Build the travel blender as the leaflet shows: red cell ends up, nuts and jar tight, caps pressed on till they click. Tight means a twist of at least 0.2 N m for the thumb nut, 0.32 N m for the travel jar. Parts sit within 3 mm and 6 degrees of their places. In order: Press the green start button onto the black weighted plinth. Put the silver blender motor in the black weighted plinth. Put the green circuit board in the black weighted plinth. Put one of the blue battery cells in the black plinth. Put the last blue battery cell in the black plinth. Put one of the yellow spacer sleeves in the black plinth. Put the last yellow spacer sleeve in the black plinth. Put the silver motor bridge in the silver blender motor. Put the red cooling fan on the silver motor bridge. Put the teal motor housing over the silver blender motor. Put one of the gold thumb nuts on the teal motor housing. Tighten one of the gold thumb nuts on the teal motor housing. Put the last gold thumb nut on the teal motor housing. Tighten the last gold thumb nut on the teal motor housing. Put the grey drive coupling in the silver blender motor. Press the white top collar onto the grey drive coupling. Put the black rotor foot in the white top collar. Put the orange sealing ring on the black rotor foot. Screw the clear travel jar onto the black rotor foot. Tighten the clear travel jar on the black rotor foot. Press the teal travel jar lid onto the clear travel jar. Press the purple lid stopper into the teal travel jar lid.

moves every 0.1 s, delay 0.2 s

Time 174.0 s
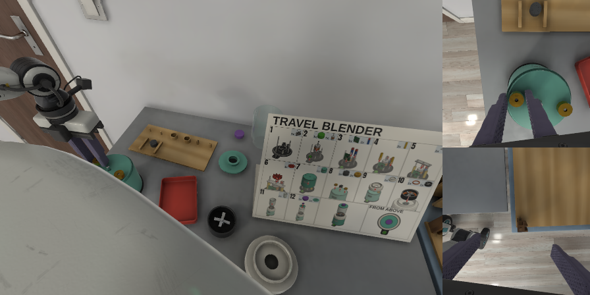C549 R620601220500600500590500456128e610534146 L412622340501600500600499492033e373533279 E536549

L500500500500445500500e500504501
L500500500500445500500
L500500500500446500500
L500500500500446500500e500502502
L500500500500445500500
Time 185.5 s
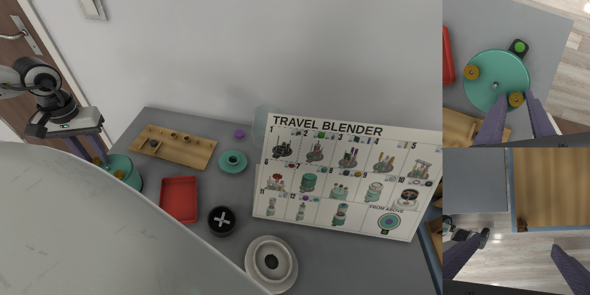C549 R620601220500600500590500456128e610534146 L412622340500600500401500483034e373531280 E536549

L503478505500496500500
L508479511500491500503e503505510
L517491525500480500500e508507527
L524504538500469500506e514507542
L529514544500464500500
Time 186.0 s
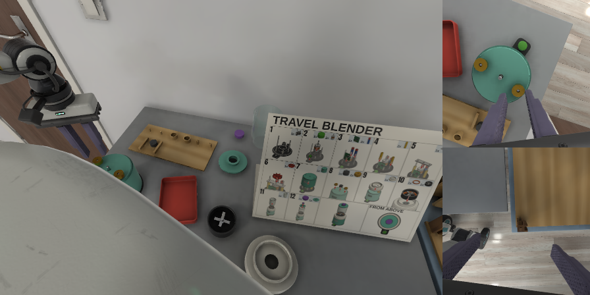C549 R620601220500600500590500456128e610534146 L413613343500600500403500476034e373532281 E536549

L530521546500463500500
L528531543500464500500
L525538539501467500503
L522538534501471501500
L518534528501476501500
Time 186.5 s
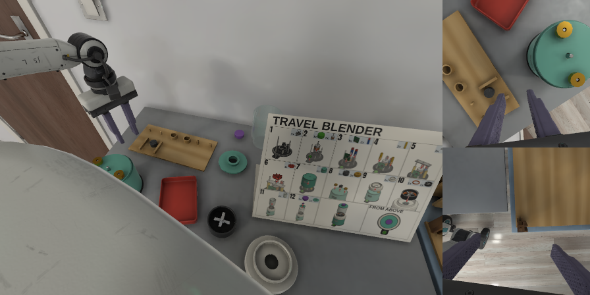C549 R620601220500600500590500456128e610534146 L428622366500600499438499421040e386536307 E536549

L512525520502484500500
L506516512502491500500
L502507505501495500500
L501502501
hold
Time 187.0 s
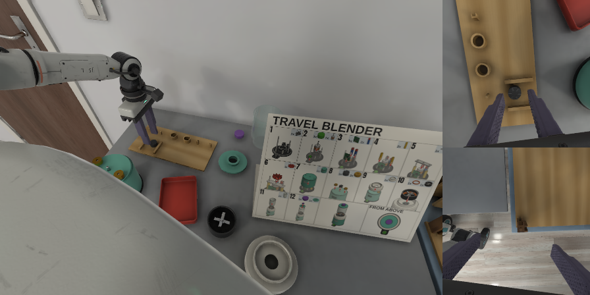C549 R620601220500600500590500456128e610534146 L437638379500600499473499404043e400542321 E536549

hold
hold
hold
L499508500
L499515500500501500500
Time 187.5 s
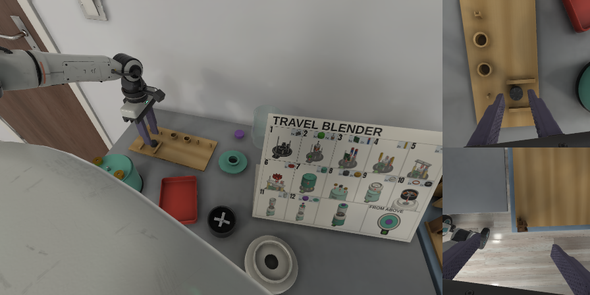C549 R620601220500600500590500456128e610534146 L438639380500600500475500403043e401542321 E536549

L499517500
L500514501
L500509500
L500504500
hold
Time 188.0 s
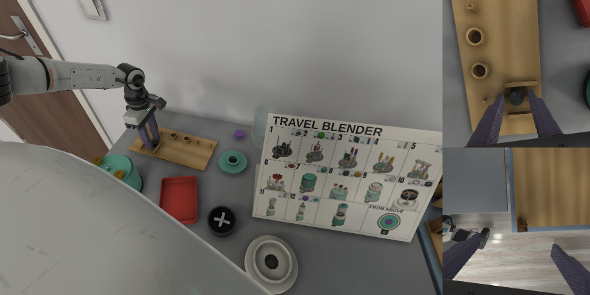C549 R620601220500600500590500456128e610534146 L437646380500600500474500404043e403544323 E536549

hold
L500500500501500500460
L500500500501500500460
L500500500500500500460
hold
L501500500500500500474
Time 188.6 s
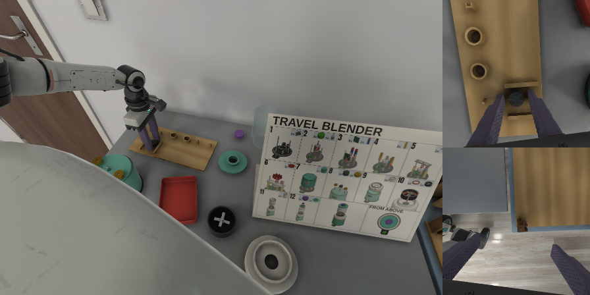C549 R620601220500600500590500456128e610534146 L437646380500600501474500404043e403544322 E536549

hold
L500500500
hold
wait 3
L500493500
L499484497
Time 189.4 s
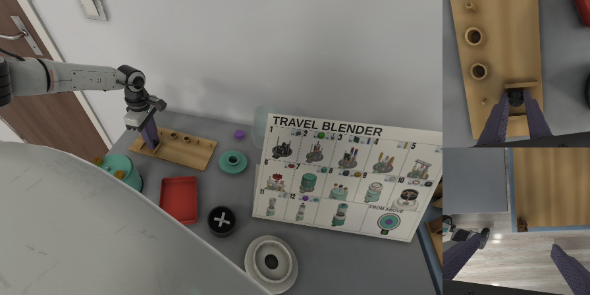C549 R620601220500600500590500456128e610534146 L437647380500600500474500404026e403544323 E536549

L496473488500499500500
L493464478500497500500
L489460470499496500500
L487459465499496500500
L485463459499496500500
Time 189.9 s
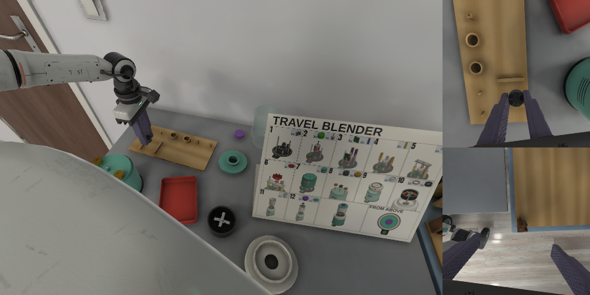C549 R620601220500600500590500456128e610534146 L435633373500600501476501403026e395540317 E536549

L484470455498495500500e472492461
L483479451498494500500e474495457
L482486450499494500500e476495453
L484493455499495500500e483494459
L487499463498496500500e489495468
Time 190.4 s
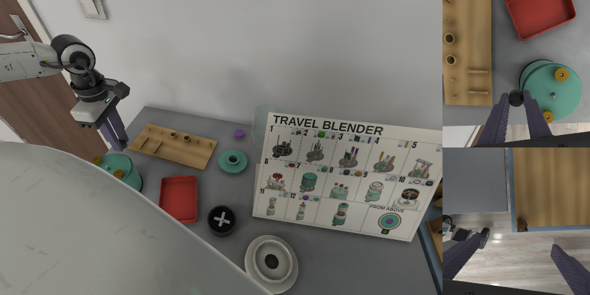C549 R620601220500600500590500456128e610534146 L426615349499600501486501401026e379533295 E536549

L492504477
L496506489
L498504495
hold
hold
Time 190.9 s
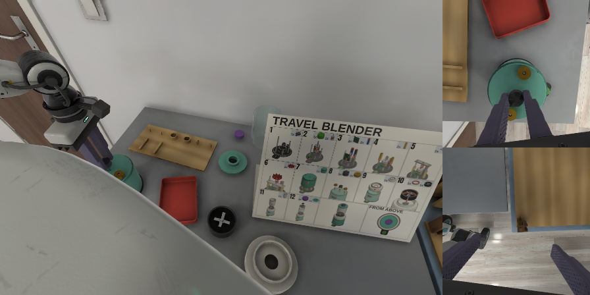C549 R620602220500600500590500456128e610534146 L421617335499600500490500400026e373532280 E536549

hold
L500503501
L500505501
L500505500
L500505500
L500506500
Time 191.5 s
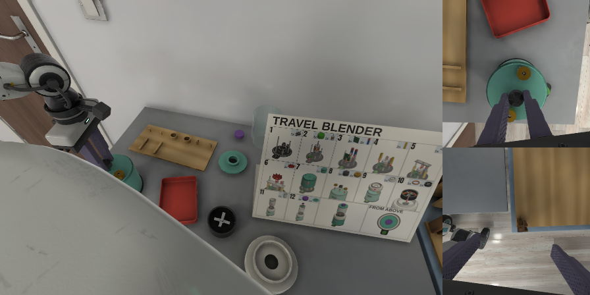C549 R620601220500600500590500456128e610534146 L421618335499600500490500400026e373532280 E536549

L500506500
L500506500
L500505500
hold
hold
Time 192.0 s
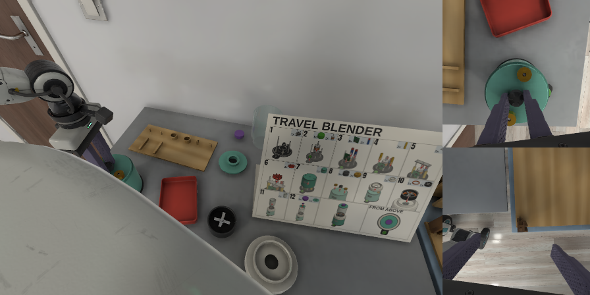C549 R620601220500600500590500456128e610534146 L421621335499600500490500400026e373532281 E536549

hold
L500501500500499499514
L500501500500499499509
L500501500500500500500
hold
hold
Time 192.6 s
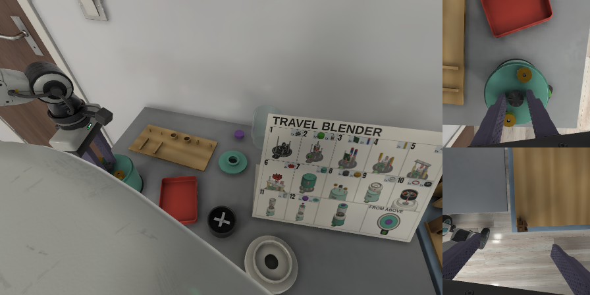C549 R620601220500600500590500456128e610534146 L421621335500600500491500400040e373532281 E536549

hold
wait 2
L500492500
L501484500500500500504
L504478499
L510477498500500500507e500504500
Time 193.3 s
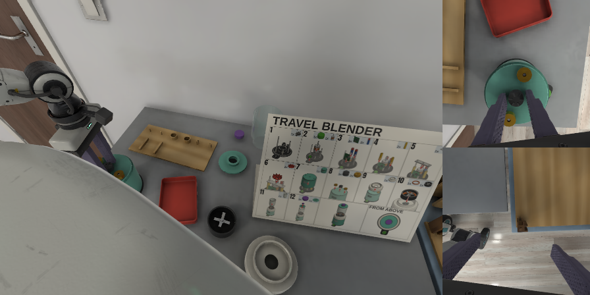C549 R620601220500600500590500456128e610534146 L421620335500600500491500400035e373532280 E536549

L523488496
L537501493499500500514
L548506490
L554506487500500500508
L556505484
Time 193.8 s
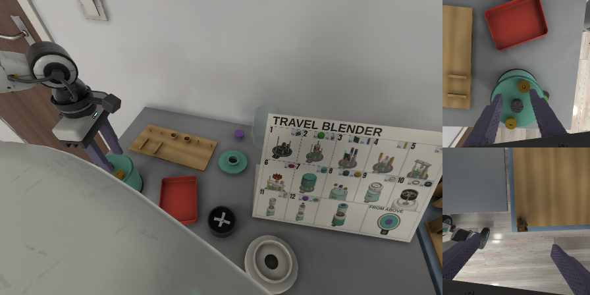C549 R620601220500600500590500456128e610534146 L431613333500600500491500400049e375533285 E536549

L556504482500500500508
L556503480
L555504480500500499507
L554504478e547508544
L553503476500500499508e553508540
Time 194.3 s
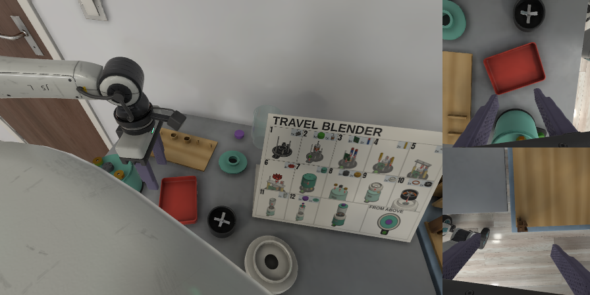C549 R620601220500600500590500456128e610534146 L462615324499600500491500400065e390537311 E536549

L552503474e558509535
L551504471499499499508
L550504470
L550504468500500499508
L549504466
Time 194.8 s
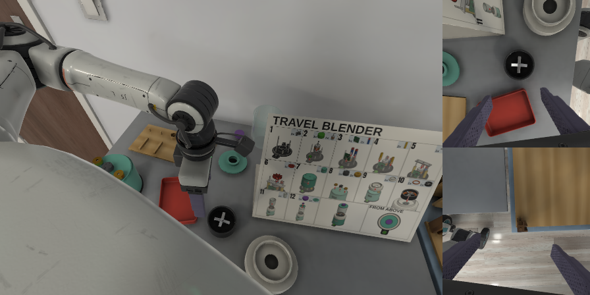C549 R620601220500600500590500456128e610534146 L492617310499600500491500400088e421542333 E536549

L547504466500500499506e567508501
L544510466
L539517468500501499504
L531524473
L523528479499500499500
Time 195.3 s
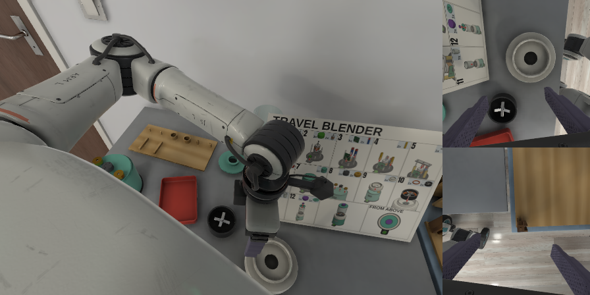C549 R620601220500600500590500456128e610534146 L518620291499600501492500400102e459548336 E536549

L514523486
L508514493
L504506497
L501502499500500499504
hold
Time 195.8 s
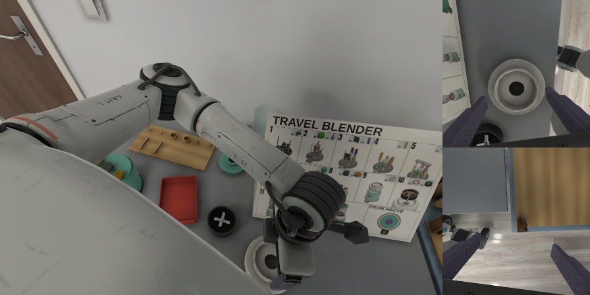C549 R620601220500600500590500456128e610534146 L530632281499600500492500400106e474557330 E536549

hold
hold
L500500500500500500497
hold
hold
L500508500500500500507
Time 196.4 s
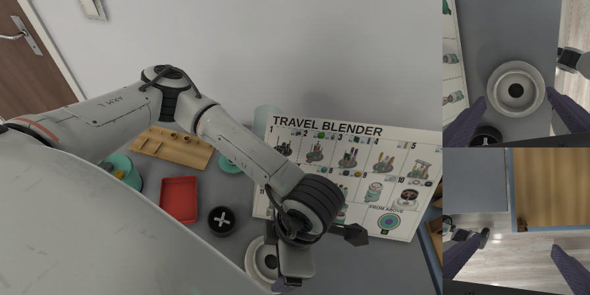C549 R620601220500600500590500456128e610534146 L530633280500600500492500400110e474557330 E536549

L501516500
L501518501500501500500
L500516500
L500510500500500500500
L500504500
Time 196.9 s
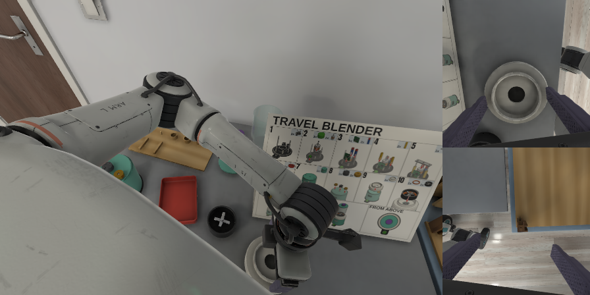C549 R620601220500600500590500456128e610534146 L530639280500600500491500400107e474560329 E536549

hold
hold
L500500500500500500460
L500500500500500500460
L500500500500500500460
L500500500500500500460
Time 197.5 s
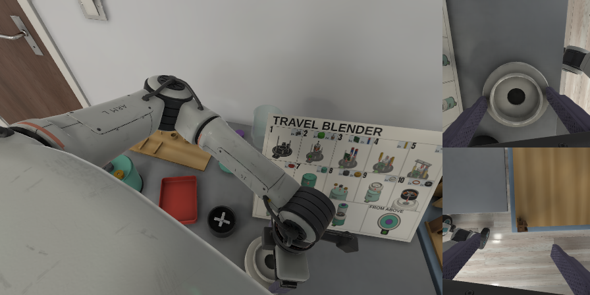C549 R620601220500600500590500456128e610534146 L530641280500600500491500400107e474561329 E536549

L500500500500500500490
L500500500500500500490
L500500500500500500490
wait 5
L499493500
L498483501
L494469506
L489457512
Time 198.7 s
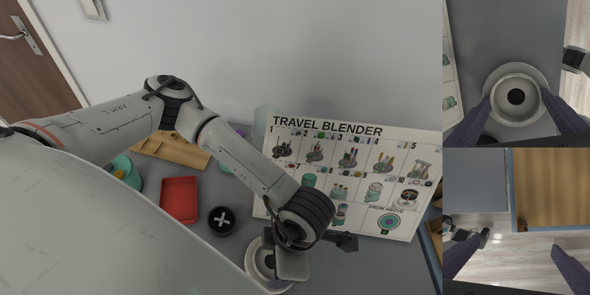C549 R620601220500600500590500456128e610534146 L530640280500600500491500400090e474561329 E536549

L484451515
L481452517
L476463521e469475511
L470476526e459481509
L462487530e447487506
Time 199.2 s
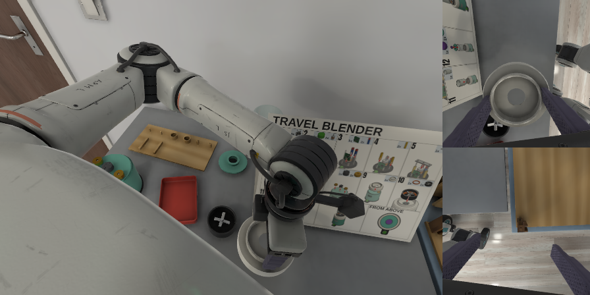C549 R620601220500600500590500456128e610534146 L523617287501600500491500400090e465548335 E536549

L455494533
L451496533
L451496533
L451496531
L450496529
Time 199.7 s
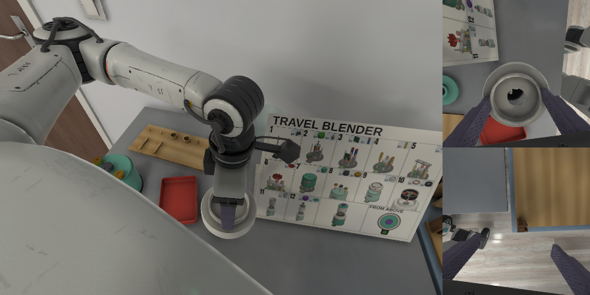C549 R620601220500600500590500456128e610534146 L501609303501600500491500400090e433541336 E536549

L449496527
L448496525
L446496523
L445496521
L445496520
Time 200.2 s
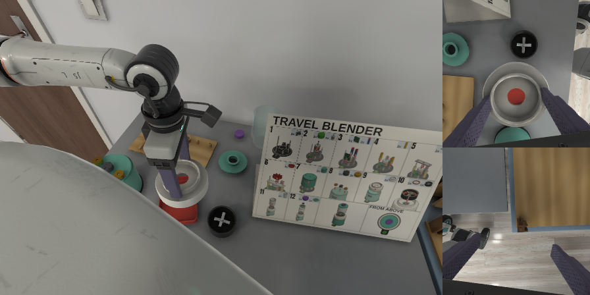C549 R620601220500600500590500456128e610534146 L473607319501600500491500400090e398537319 E536549

L445497518e469495454
L444499516e475498454
L445501515
L450503511
L458504509
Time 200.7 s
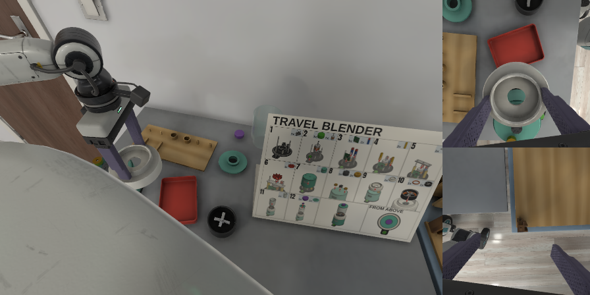C549 R620601220500600500590500456128e610534146 L442606330501600500491500400090e377534292 E536549

L471503506
L482501504
L492501502
hold
hold
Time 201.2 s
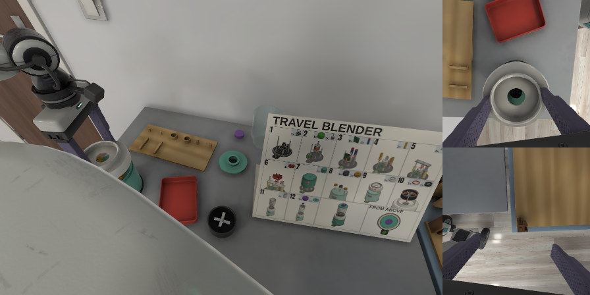C549 R620601220500600500590500456128e610534146 L422607334500600500491500400090e373532278 E536549

hold
L500502500
L500505500
L500507500
L500508500
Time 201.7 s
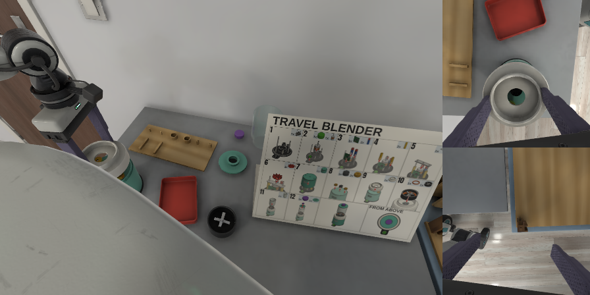C549 R620601220500600500590500456128e610534146 L421608335500600500491500400090e373532278 E536549

L500511500e500503501
L500515500
L500513500
L501508499
L501503500
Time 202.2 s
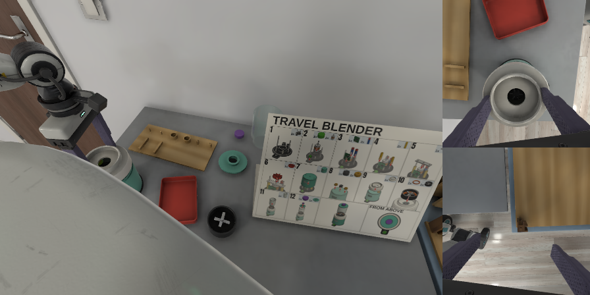C549 R620601220500600500590500456128e610534146 L421614335500600500491500400090e373532279 E536549

L500501500
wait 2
L500502500
L500505500
L500506500
L501507501
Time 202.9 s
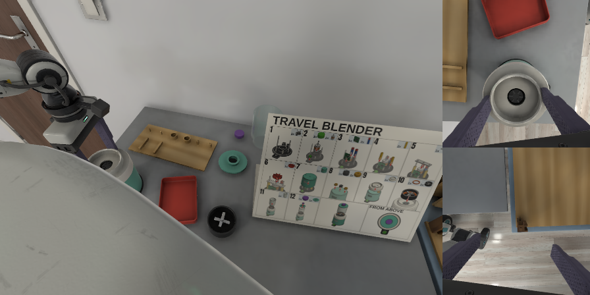C549 R620601220500600500590500456128e610534146 L421616334500600500491500400090e373532280 E536549

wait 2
L501505501
L501502501
L501499501
L501497501
hold
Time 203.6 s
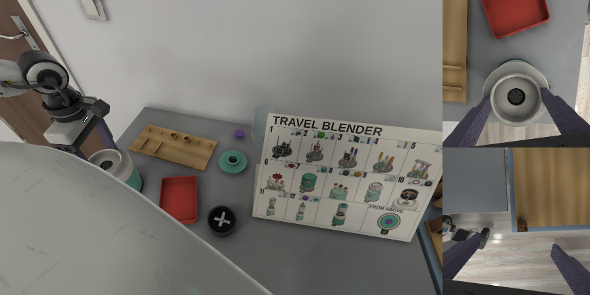C549 R620601220500600500590500456128e610534146 L421616335500600500491500400090e373532280 E536549

L501496500
hold
hold
hold
hold
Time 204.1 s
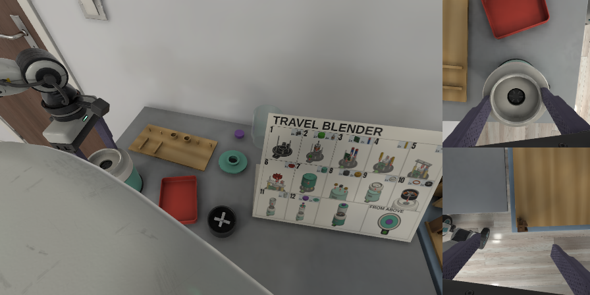C549 R620601220500600500590500456128e610534146 L421615334499600500491500400090e373532280 E536549

L500492500
L500483500
L500481500
L500484500e498504496
L500491500
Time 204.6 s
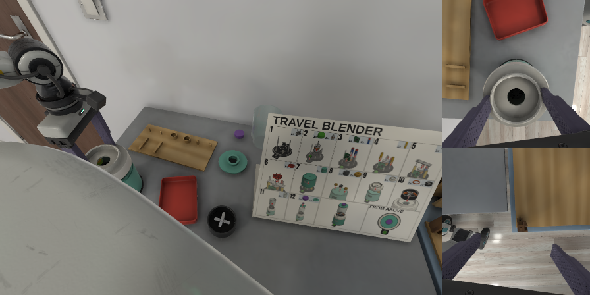C549 R620601220500600500590500456128e610534146 L421610334500600500491500400090e373531279 E536549

hold
hold
L499503500
L499505500
L499505500
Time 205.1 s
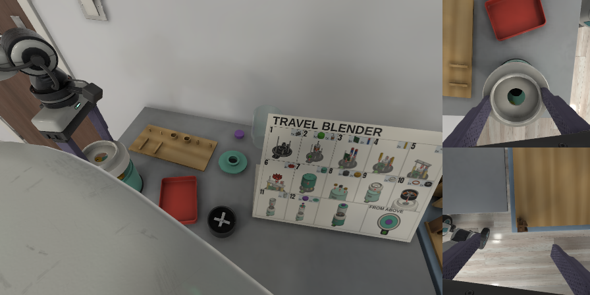C549 R620601220500600500590500456128e610534146 L421608334500600500491500400090e372533278 E536549

L500505500
L500507500
L500508500
L500511500
L500513500
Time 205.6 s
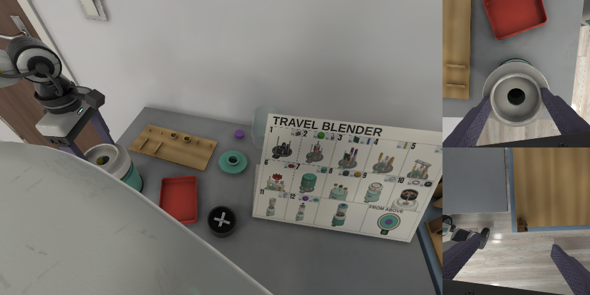C549 R620601220500600500590500456128e610534146 L421611334500600500491500400090e373532278 E536549

L500511500
L500507500
hold
hold
hold
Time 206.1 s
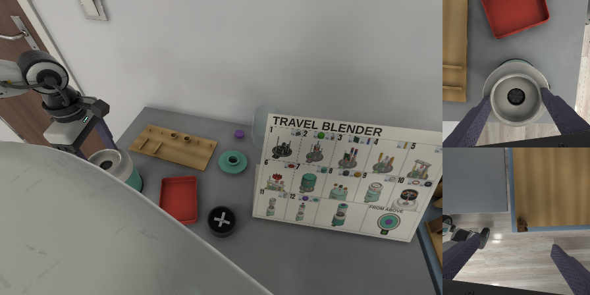C549 R620601220500600500590500456128e610534146 L421616334500600500491500400090e373532280 E536549

hold
L500503501
L500507501
L500510501
L500512501
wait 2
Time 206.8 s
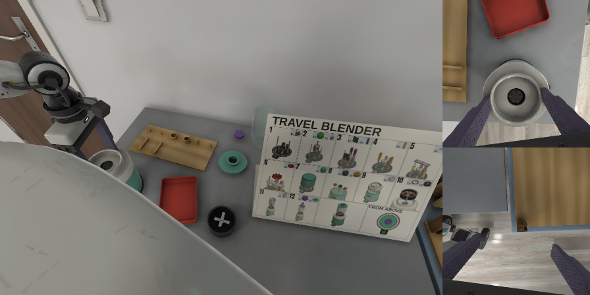C549 R620602221500600500590500456128e610534147 L421617335500600500491500400090e373532281 E536549

L500509501
L500505501
L500501501
L500499501
L500498501
hold
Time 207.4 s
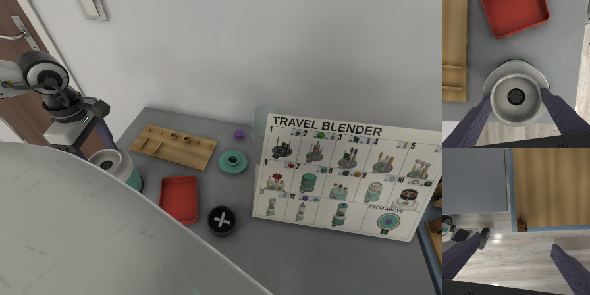C549 R620601220500600500590500456128e610534146 L421616334499600500491500400090e373532280 E536549

hold
L500499501
L500501501500500500514
L500501501500500500510
hold
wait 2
